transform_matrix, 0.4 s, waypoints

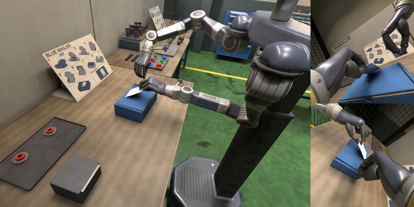R 542 -196 980, 3 13 -99, 22 97 14, 0, tips 15 41 124, 21 51 126, 4 49 125, -13 51 121, -27 53 109. L 522 -54 990, 79 -18 -58, -59 -3 -80, 0, tips 17 -39 124, 23 -48 123, 5 -49 123, -10 -43 56, -22 -41 51. Base. Camera 379 710 1481, 7 -79 -61, -99 -14 8
right matrix: -0.976 0.216 0.029 0.542 0.218 0.967 0.133 -0.196 0.001 0.136 -0.991 0.980; gripper: 0.000; thumb: 0.015 0.041 0.124; index: 0.021 0.051 0.126; middle: 0.004 0.049 0.125; ring: -0.013 0.051 0.121; little: -0.027 0.053 0.109
left matrix: -0.131 -0.593 0.795 0.522 -0.982 -0.030 -0.184 -0.054 0.133 -0.805 -0.578 0.990; gripper: 0.000; thumb: 0.017 -0.039 0.124; index: 0.023 -0.048 0.123; middle: 0.005 -0.049 0.123; ring: -0.010 -0.043 0.056; little: -0.022 -0.041 0.051
base: 0.000 0.000 0.000

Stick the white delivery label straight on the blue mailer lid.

right matrix: -0.968 0.248 0.030 0.546 0.250 0.959 0.134 -0.169 0.004 0.138 -0.990 0.976; thumb: 0.016 0.045 0.123; index: 0.021 0.048 0.124; middle: 0.004 0.048 0.124; ring: -0.013 0.052 0.122
left matrix: -0.129 -0.595 0.793 0.509 -0.982 -0.032 -0.184 -0.052 0.134 -0.803 -0.581 0.964; thumb: 0.026 -0.065 0.111; index: 0.019 -0.033 0.115; middle: 0.004 -0.036 0.114; ring: -0.010 -0.041 0.057; little: -0.021 -0.041 0.051
